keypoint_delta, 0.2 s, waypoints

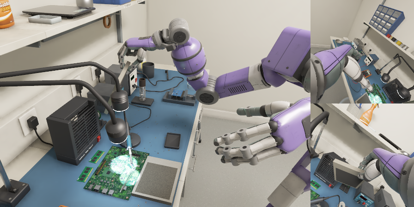R -100 313 798, -44 90 6, -89 -44 13, 9, tips 15 35 124, 24 58 125, 7 59 125, -10 43 55. L 145 251 348, -73 46 50, 55 -3 83, 96, tips 15 12 123, 21 -106 124, 4 -106 125, -13 -107 122. Camera 629, 1 51 86, 100 -1 0

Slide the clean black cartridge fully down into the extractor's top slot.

R450476474518505476533518478t502516495i498491497m499492496r500500500 L500500500500500500500500500
